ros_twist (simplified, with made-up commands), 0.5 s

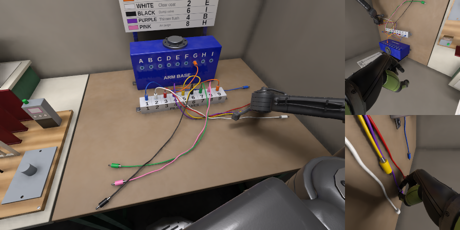R 335 -609 14, -28 -66 -69, 92 -39 1, 2, tips 12 35 123, 19 60 124, 6 44 65, -10 41 58, -22 41 53. L 634 165 482, 81 2 -59, 38 75 54, 14, tips 15 -26 124, 15 -68 125, 6 -43 74, -10 -41 66, -22 -40 59. Base. Head -26 49. Camera 91 -35 505, 59 -29 -75, -44 -90 0

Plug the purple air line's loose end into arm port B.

right_twist: {linear: {x: 0.000, y: -0.001, z: 0.000}, angular: {x: 0.00, y: 0.00, z: 0.00}}
right_gripper: {position: 0.000}
right_thumb: {thumb_x: 0.012, thumb_y: 0.041, thumb_z: -0.013}
right_index: {index_x: -0.004, index_y: -0.036, index_z: -0.013}
right_middle: {middle_x: 0.000, middle_y: -0.001, middle_z: 0.008}
right_ring: {ring_x: -0.002, ring_y: 0.001, ring_z: 0.008}
right_little: {little_x: 0.000, little_y: -0.001, little_z: 0.004}
left_twist: {linear: {x: 0.001, y: 0.000, z: 0.000}, angular: {x: 0.00, y: 0.00, z: 0.00}}
left_gripper: {position: 0.014}
left_thumb: {thumb_x: 0.000, thumb_y: 0.000, thumb_z: 0.000}
left_index: {index_x: 0.000, index_y: 0.000, index_z: 0.000}
left_middle: {middle_x: 0.000, middle_y: 0.000, middle_z: 0.000}
left_ring: {ring_x: 0.000, ring_y: 0.000, ring_z: 0.000}
left_little: {little_x: 0.000, little_y: 0.000, little_z: 0.000}
cmd_vel: {linear: {x: 0.000, y: 0.000}, angular: {z: 0.000}}
head: {pan: 0.00, tilt: 0.00}
